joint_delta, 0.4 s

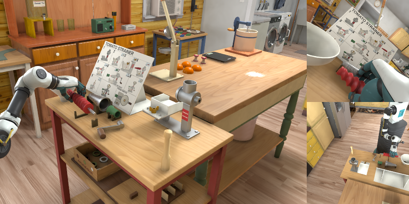R joints 8 10 109 -26 -69 39, 501 -374 86, 29 -24 -93, 74 -56 38, 30, tips 17 23 124, 22 67 126, 4 69 125, -13 71 121, -28 68 109. Torso joints 378. Base. Camera -589 -836 620, 90 8 -43, 11 -99 4

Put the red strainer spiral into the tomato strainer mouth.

R492623483594546464486t500543481i499475491m501488495r500495498l501497500 B500500500
